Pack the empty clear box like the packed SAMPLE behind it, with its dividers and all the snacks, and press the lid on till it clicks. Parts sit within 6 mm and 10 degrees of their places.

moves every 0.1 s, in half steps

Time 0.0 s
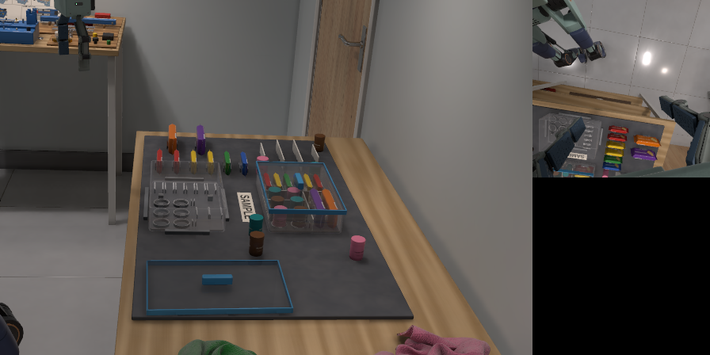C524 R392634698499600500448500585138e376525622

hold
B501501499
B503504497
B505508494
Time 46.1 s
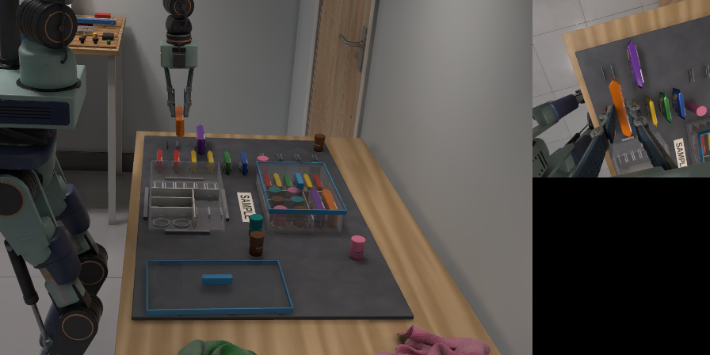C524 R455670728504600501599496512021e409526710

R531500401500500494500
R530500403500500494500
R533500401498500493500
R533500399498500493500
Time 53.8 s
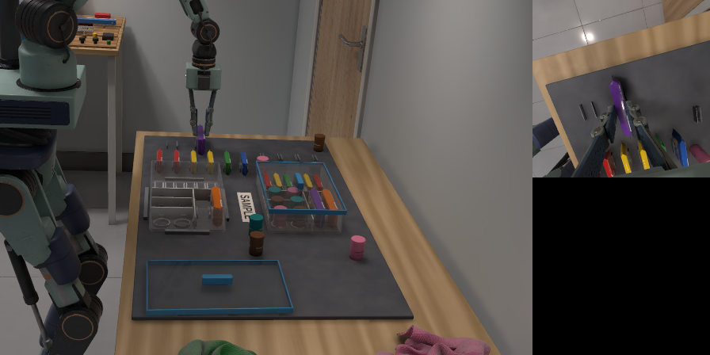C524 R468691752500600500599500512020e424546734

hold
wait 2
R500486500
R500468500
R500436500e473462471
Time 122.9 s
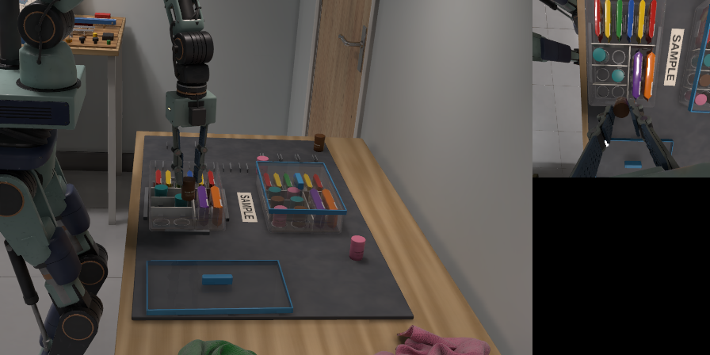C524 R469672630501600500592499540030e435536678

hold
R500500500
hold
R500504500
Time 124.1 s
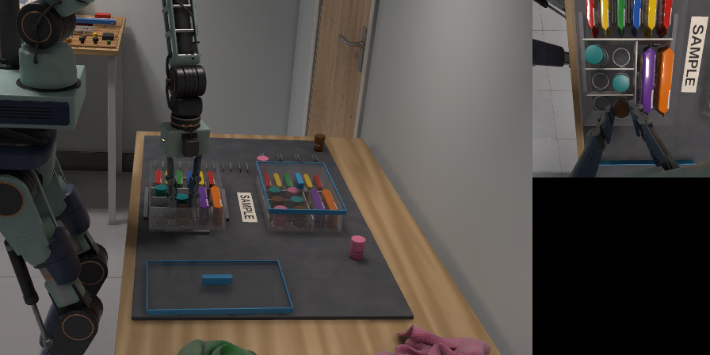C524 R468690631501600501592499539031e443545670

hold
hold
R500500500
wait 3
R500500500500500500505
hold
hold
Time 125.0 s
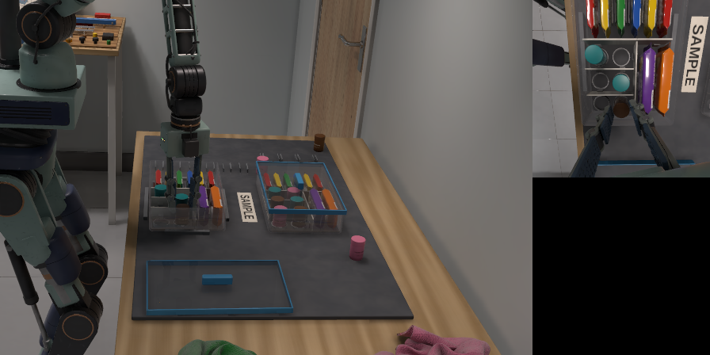C524 R468690631501600501592499539035e443545670

hold
R500496500
R500484500
R500464500
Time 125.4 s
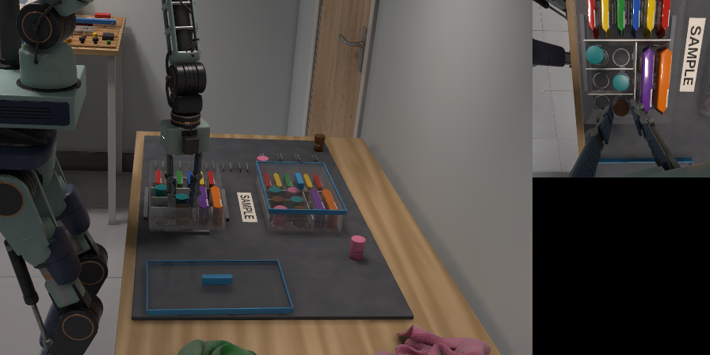C524 R468688631501600501592499539035e443544670

R500436500
R508430515500498500510
R528458554500496500500
R548486587499494502500
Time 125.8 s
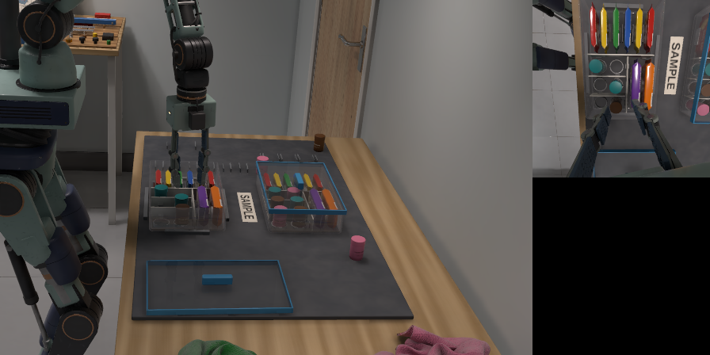C524 R472676638501600501591499540045e436537678

R557498600499492502500
R555500599500490500500
R553500598500490500500
R554500601500492500500
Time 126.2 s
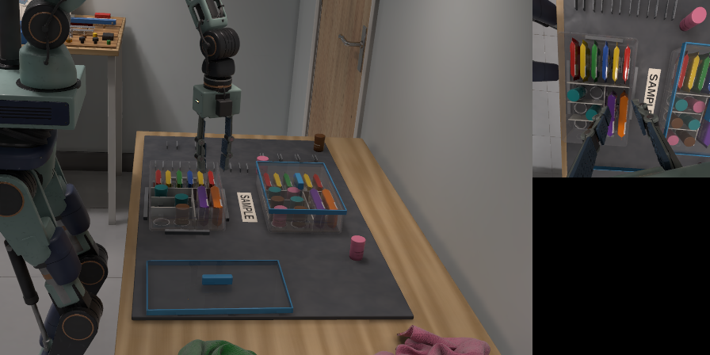C524 R484676660500600500588500547045e437538692

R552500600500492500500
R553500598501492498500
R553500597501492498500
R553500597501492498500
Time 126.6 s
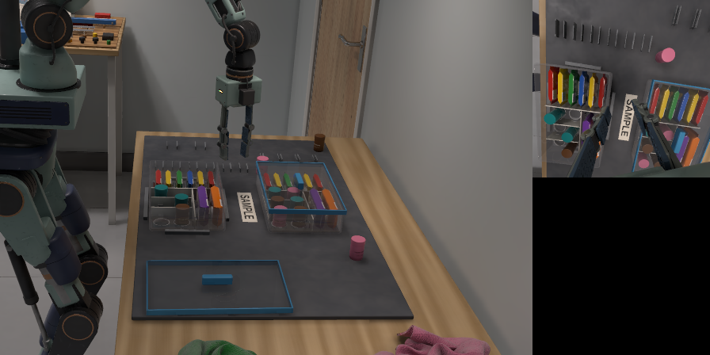C524 R494676679500600500586500551045e438542704

R555502599500490500500
R553506597500490500500
R553510597502492499500
R547520589502494499500
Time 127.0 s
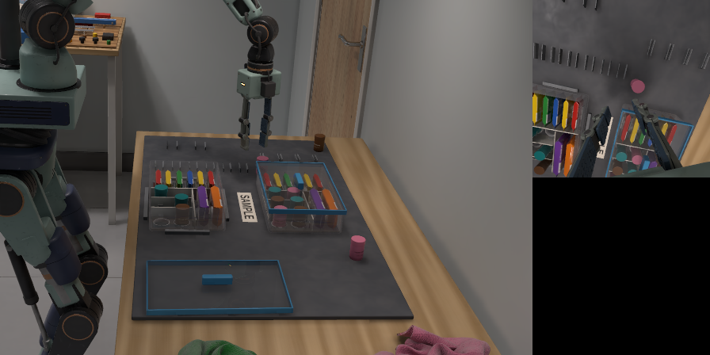C524 R507677704500600500582500558045e441548714

R539538574501494498500
R529544552
R514526525501498498500
R503506505
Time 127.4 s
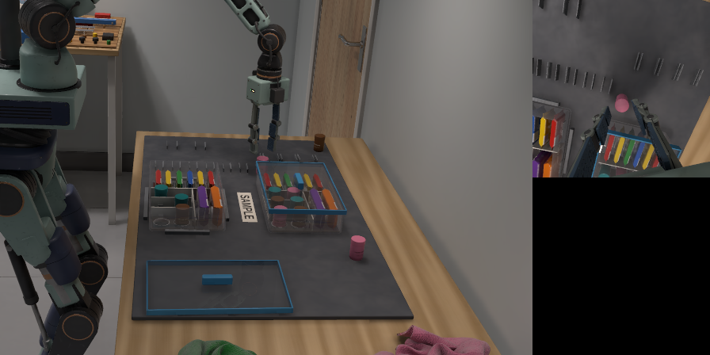C524 R512684713500600499580501560045e445557720

hold
hold
hold
R500510500e505508506
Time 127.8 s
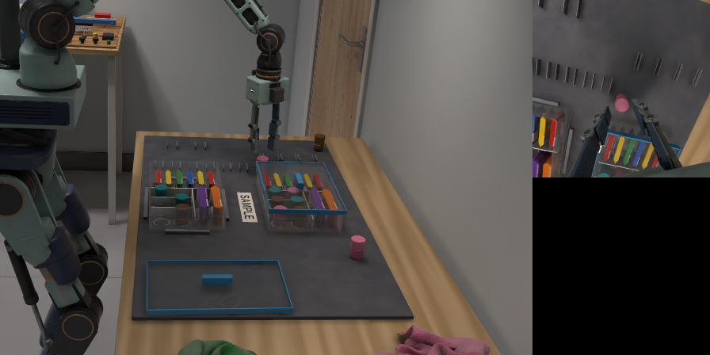C524 R512684713500600500580500560045e445556720

R502522501e508516507
R502530501e513520504
R500532500e514520502
R501522498e508512500
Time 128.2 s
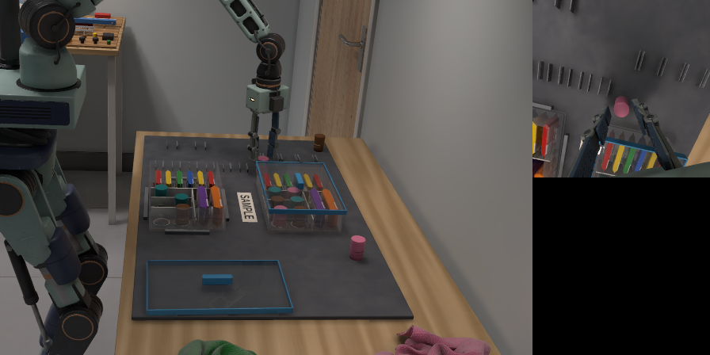C524 R512690713500600500580500560045e448560721

hold
hold
R499498502500500500482
hold
R500500500
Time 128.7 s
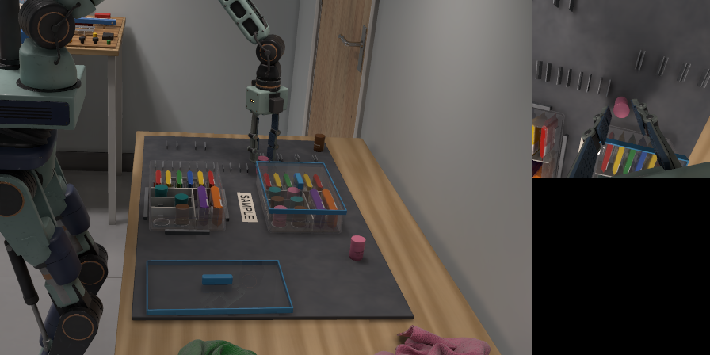C524 R512691713500600500580500560040e448561721

hold
hold
hold
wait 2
R500488500
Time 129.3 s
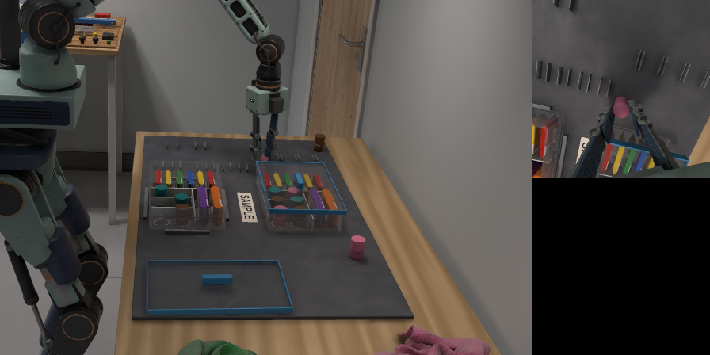C524 R512691713500600500580500560030e448561721

R500468500
R500436500
R497412495500498500500
R479422471499488502500
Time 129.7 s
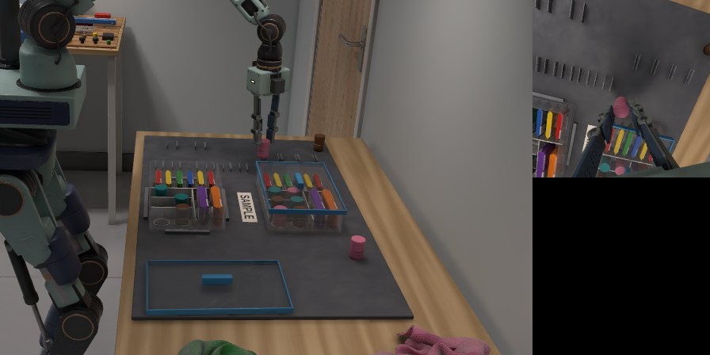C524 R511676712501600500579499561030e443553720

R459450440497478503500
R448472420495472503500
R445486417495470503500
R441494416494468505500
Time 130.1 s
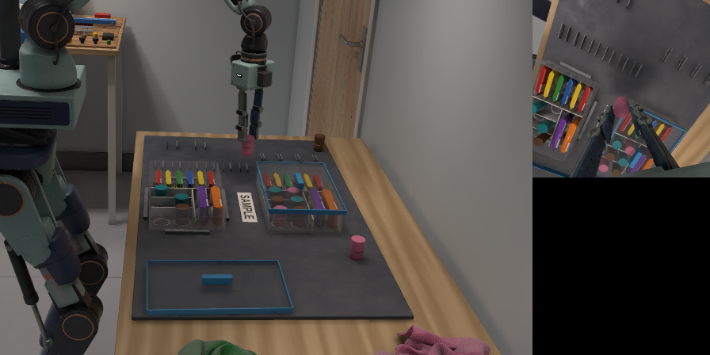C524 R501670697500600497566502575030e436542711

R440498414494468505500
R443500417495468503500
R443500415495468503500
R443500415495468503500
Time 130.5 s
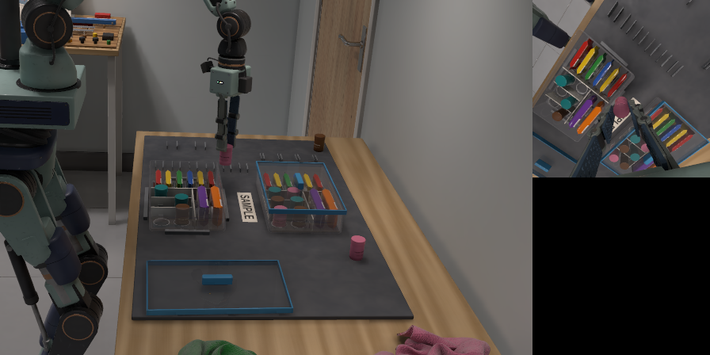C524 R487670676500600493543506590030e432536701

R440500414493468504500
R441500416493470504500
R441500414495468503500
R443500415495468503500
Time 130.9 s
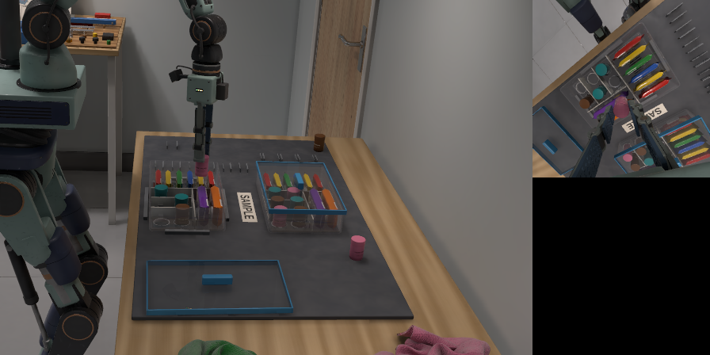C524 R475670659500599490523510597030e427531691

R441500414495468503500
R443502417494468505500
R441504414494468505500
R448510427495472503500
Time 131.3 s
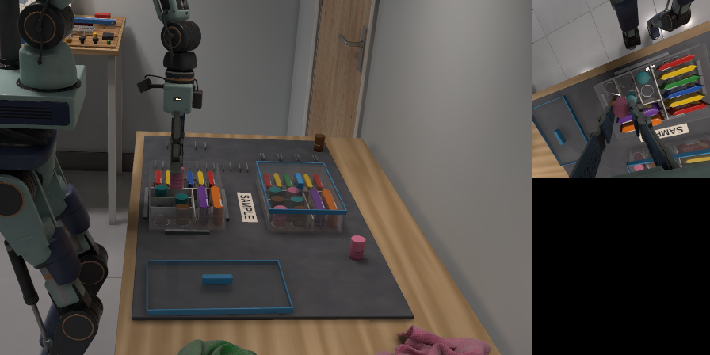C524 R461671638501599486495514599030e423529680

R456514437496476501500
R474510461496486501500
hold
hold
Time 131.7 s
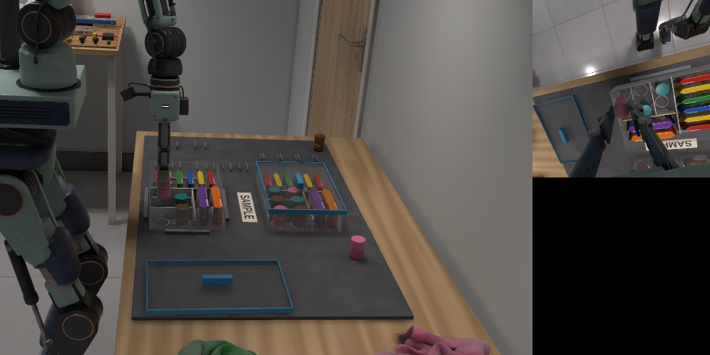C524 R456673631503599484487516598030e422528674

hold
R499506498
R497514495502500501500
R497534497
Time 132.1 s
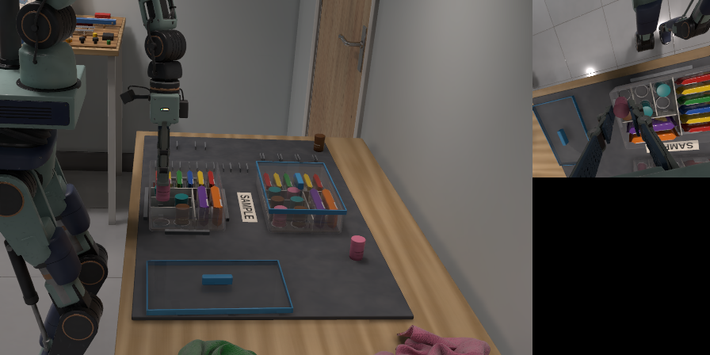C524 R456675631502599485487515598030e423529673

R499552498
R500560500
R499556502
R499542502
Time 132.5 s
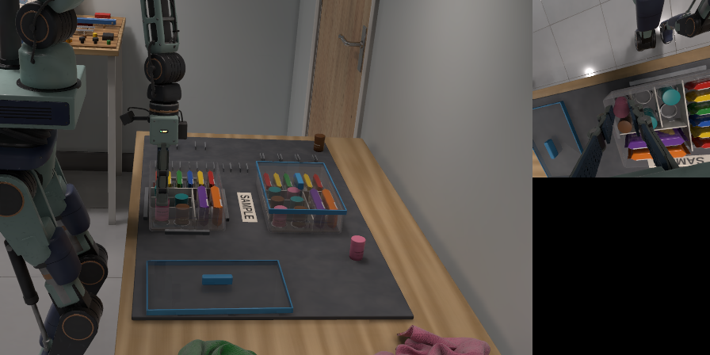C524 R456688631502599485487515598030e432536668

R500526500
R500510500
hold
hold
R500500500
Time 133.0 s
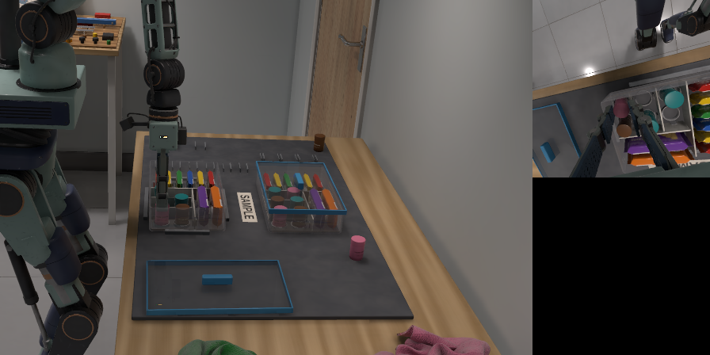C524 R456690631502599485487515598030e435538666

hold
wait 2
R500500500500500500505
hold
hold
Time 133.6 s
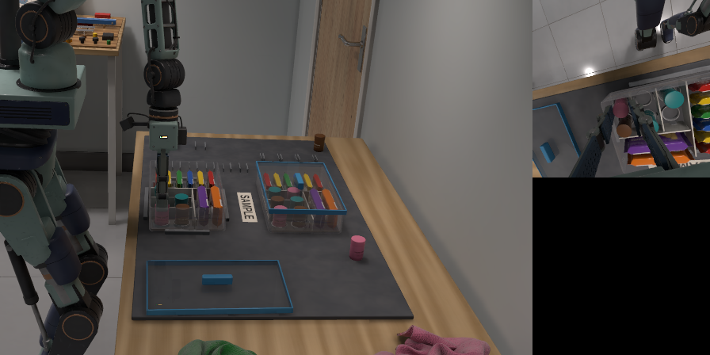C524 R456690631502599485487515598035e435538666

hold
R500496500
R500484500
R500464500
